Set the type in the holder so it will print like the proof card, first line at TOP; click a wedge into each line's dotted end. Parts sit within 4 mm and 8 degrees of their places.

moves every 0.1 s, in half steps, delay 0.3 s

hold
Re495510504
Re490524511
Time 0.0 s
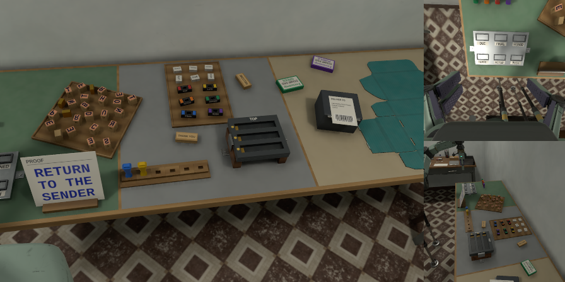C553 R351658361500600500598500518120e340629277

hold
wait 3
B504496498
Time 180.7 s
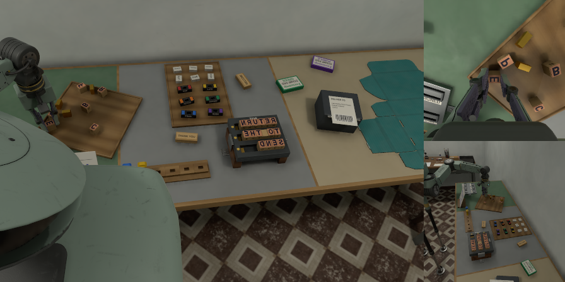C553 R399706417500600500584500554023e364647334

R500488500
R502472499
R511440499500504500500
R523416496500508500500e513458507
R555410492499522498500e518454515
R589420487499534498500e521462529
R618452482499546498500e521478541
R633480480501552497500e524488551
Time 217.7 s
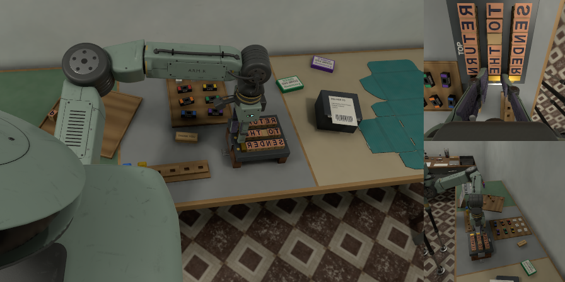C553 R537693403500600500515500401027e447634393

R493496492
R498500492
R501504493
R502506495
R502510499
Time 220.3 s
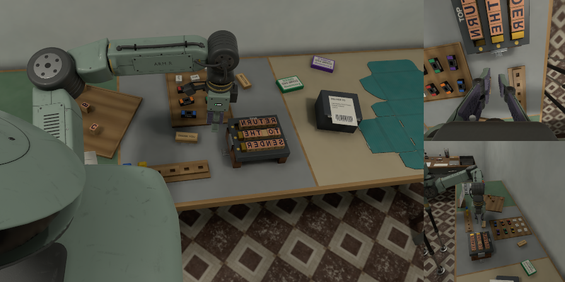C553 R516687406501600500494500400021e427637392

R365500537499546503500e406502443
R365500537501546502500e412498437
R363500538501546502500e421492432
R369500536500546500500e434494436
R367500537499546503500e442504441
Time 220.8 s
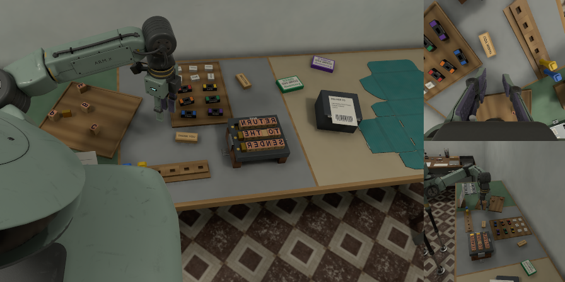C553 R480686415501600500454500411033e398643380

R365500537501546502500e448508444
R366502536501546502500e457494444
R366500536501546502500e466494452
R369502536501546502500e471514464
R379512533500542500500e476524474
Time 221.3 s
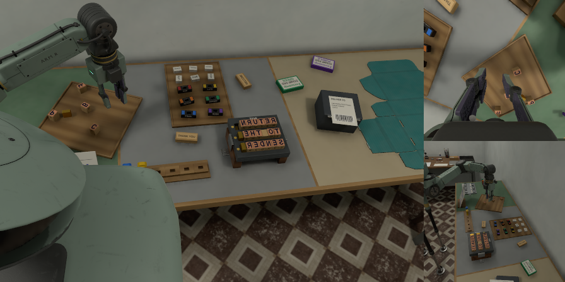C553 R444686425501600500422500437033e380644363

R399524529501536502500e483524482
R429538521501524502500e487528489
R463548512501514502500e490530494
R487552505e493522495
R498544501e495522498
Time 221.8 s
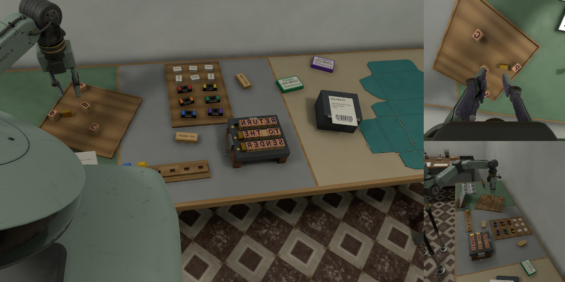C553 R412689433501600500404501471033e373647354

R500528500e497514499
R502516499
hold
hold
hold
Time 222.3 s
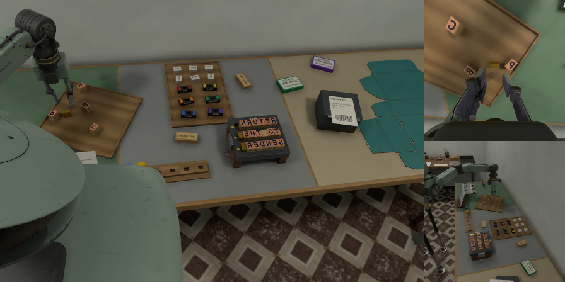C553 R407700435500600500403500477033e371653353

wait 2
R503508501
R504516500
R504526500
R502532499
R500532500
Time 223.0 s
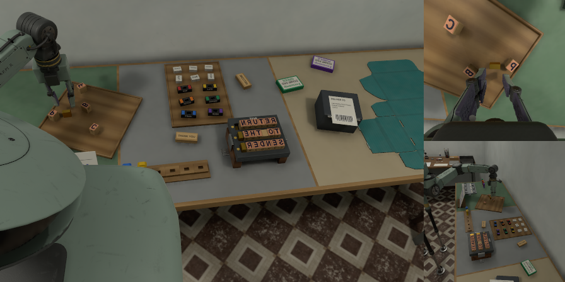C553 R407701435500600500403500477033e371653353

R500524500
R500512496
R500504488
R499500482
R498498480e492496486
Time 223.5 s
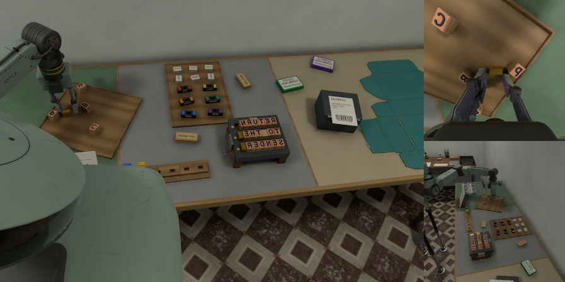C553 R408708435500600500403500477033e370658353

R500492488e496488489
R503486496e500486496
Re502498503
hold
hold
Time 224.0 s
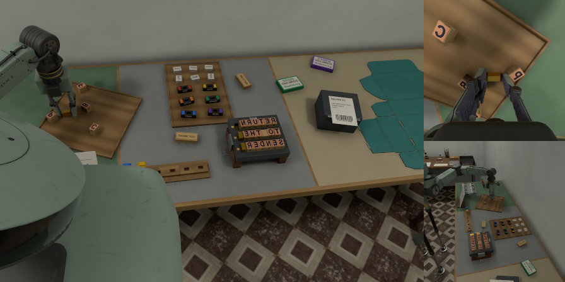C553 R408708431500600500403500477033e369657350

hold
hold
R500498500500500500486
hold
hold
hold
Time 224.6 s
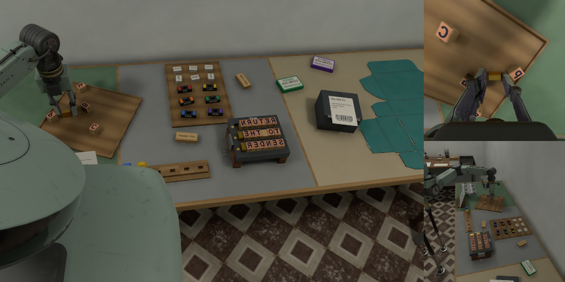C553 R408707431500600500403500477033e369657350

hold
hold
R500500500500500500495
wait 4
R500488500
R502470499
R509440500500498500500e507466505
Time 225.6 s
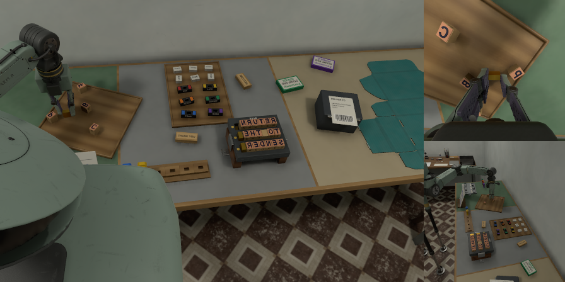C553 R408707431500600500403500477023e369657350

R521416497500492500500e514452513
R553408493499482503500e523442521
R587420488499472503500e532444533
R612452483497464504500e539452540
R625478483497458504500e545460548
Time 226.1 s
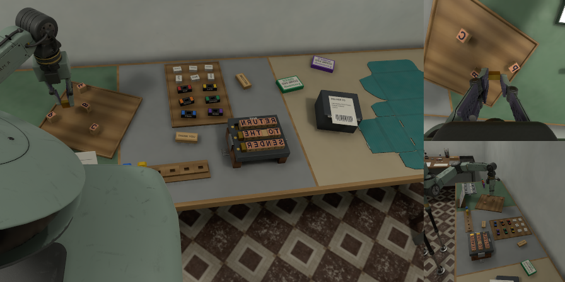C553 R411693431500600500404500473023e370651351

R632496481497454504500e551470554
R630498482497454502500e554474555
R633500480497454502500e562472557
R631500480497456502500e568474556
R632500481498456501500e576474554
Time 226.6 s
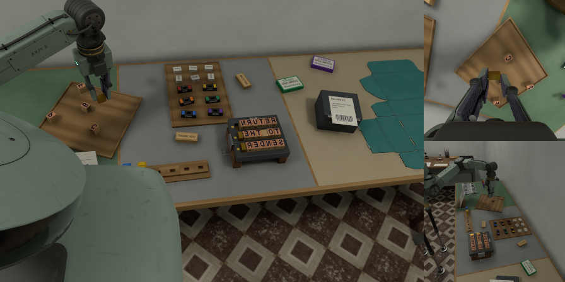C553 R442684426496600498419496441023e381639362

R630500482498454501500e581476551
R632500481496454500500e587478550
R632500481496454500500e589498553
R630500482498456501500e592514554
R629500481498456501500e596510545
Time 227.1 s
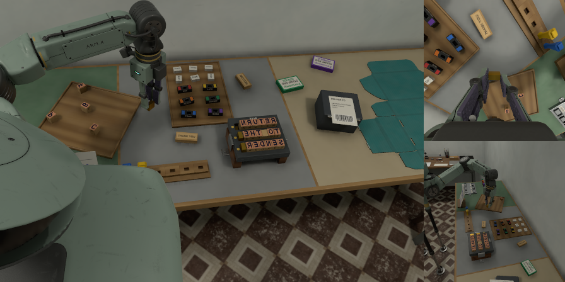C553 R476684421495600493450492414023e400631377

R632500481496454500500e602500535
R632500481496454497500e603492525
R627500482497456499500e601494517
R615500484497462499500e592502513
R587500488497470499500e570514511
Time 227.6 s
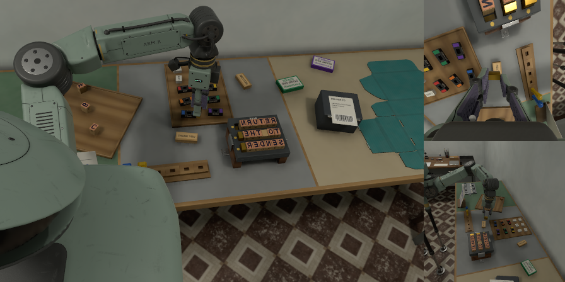C553 R515684416498599488492488401023e432631390

R556502494499480498500e543524511
R526510497501490497500e517524509
R509516500
R500522500
R498522501500500500500
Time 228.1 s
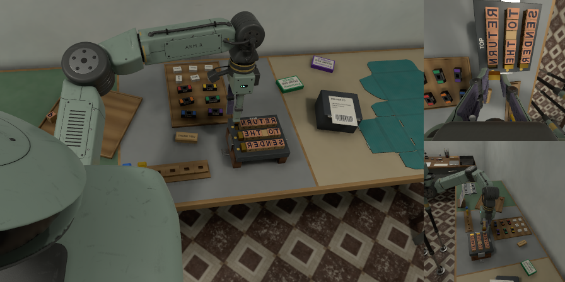C553 R534685413502599486515486402023e448634393

R498516501
R500508500
hold
hold
hold
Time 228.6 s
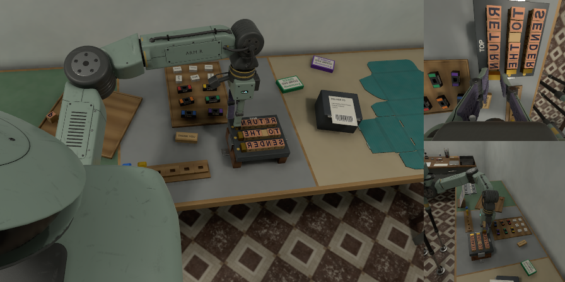C553 R535689413502599486515486402023e447637394

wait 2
R501502502
R503504501
R504508500
R503508501
R501508502
R501508502
R500508500505500502500
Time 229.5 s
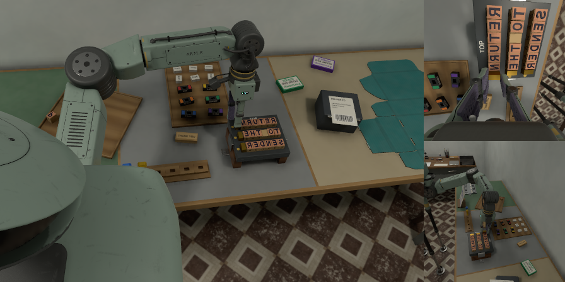C553 R535690413502599486515486402023e448637394

R501508497513500502500
R500508496517500502500e494478494
R500508496517500502500
R501506497513500502510
R501504497507500501504
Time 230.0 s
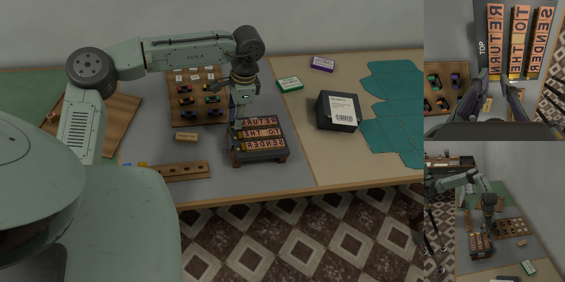C553 R535693413501600491515491402023e448637394

hold
hold
hold
hold
R496492500
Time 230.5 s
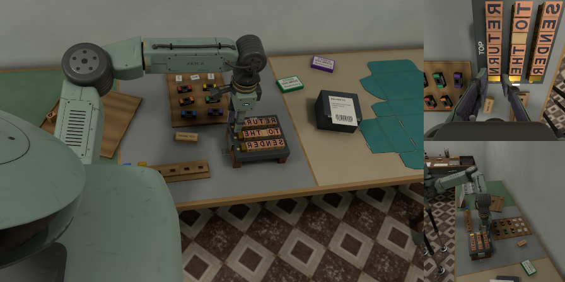C553 R535694412500600500515500401027e447634393

R490484499e494504501
R487480498e490512503
R487484498500500500473e489514504
R489490497
R494496494
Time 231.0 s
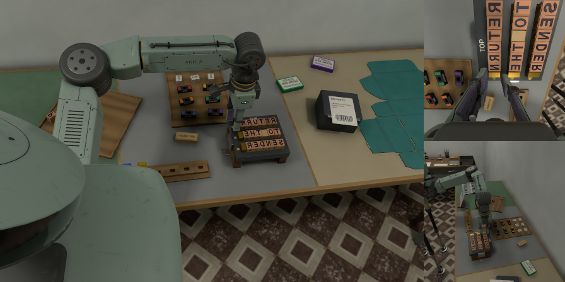C553 R534692412500600500515500401027e446634393

R498500492
R502502492
R502506495
R501510497
R500512500
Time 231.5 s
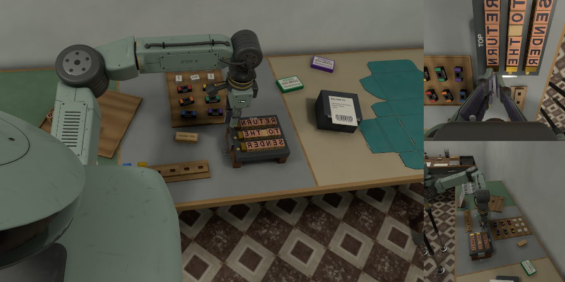C553 R532690411500600500515500401000e444636394

R500510500
R500510500
R500512500
R500516500
R500520500
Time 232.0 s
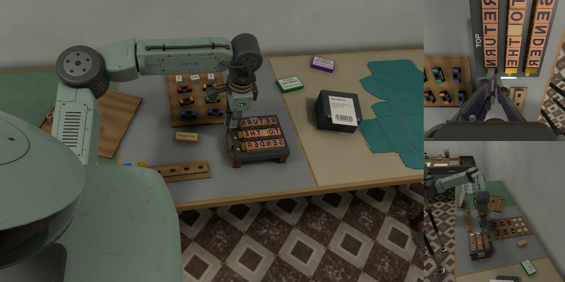C553 R533692410500600500515500401000e444637394

R500522500
R500526500
hold
hold
R501514502
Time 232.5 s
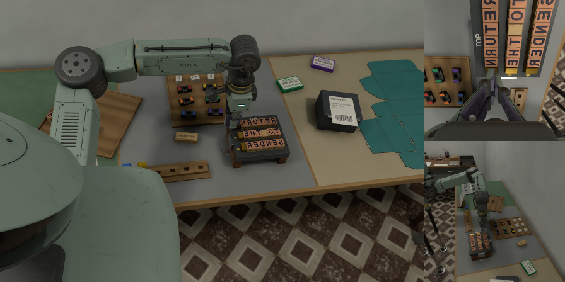C553 R532692410501600501515501401000e443637394

R503496501496500505540
R512460498498500508540e530474492
R528422496498500513540e558456486
R554408490497500523540e614454478
R581420489493500533540e664468466
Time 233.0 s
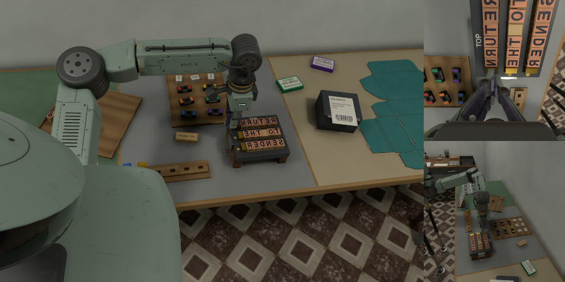C553 R533691411500600500515500401000e444637394

R591450486494500535540e679488455
R583478484496500534540e667500441
R558496488497500527540e628494438
R537498493500500516540e582486450
R517496497501500506540e537488472
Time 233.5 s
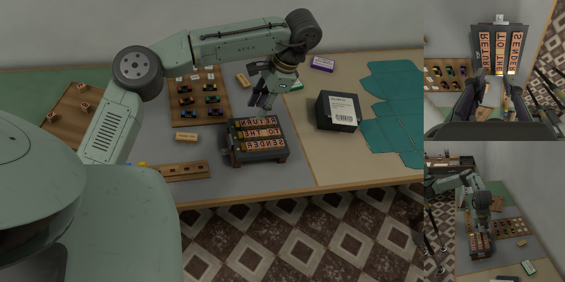C553 R550673408476597495516499401040e475629387

R506500499501500502540
R501500502500500500540
R501500502500500500539
R500500500
hold
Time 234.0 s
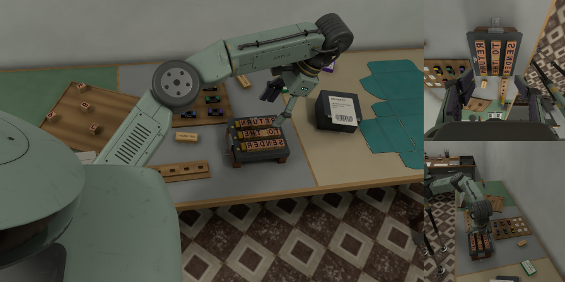C553 R557672407466594494516500401085e494628377

hold
hold
hold
hold
hold
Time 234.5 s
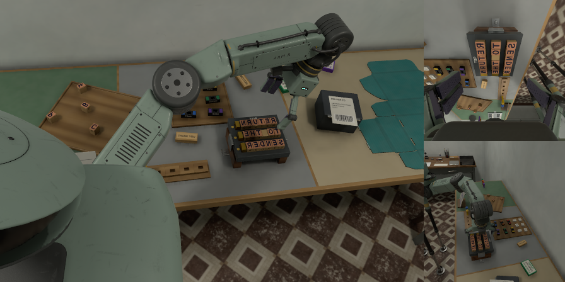C553 R557672407466594494516500401120e494628377

hold
hold
hold
hold
hold
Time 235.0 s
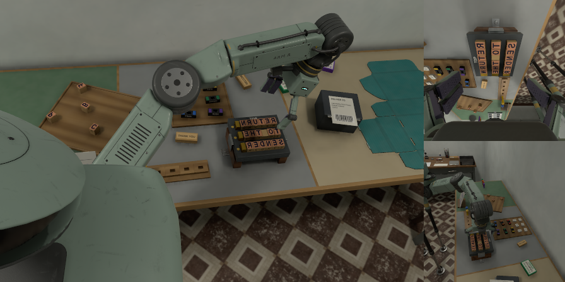C553 R557672407466594494516500401120e494628377

hold
hold
hold
hold
hold
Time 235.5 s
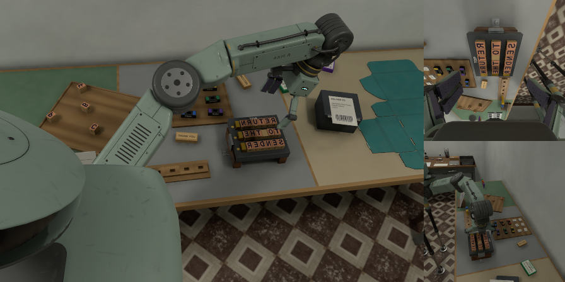C553 R557672407466594494516500401120e494628377

done
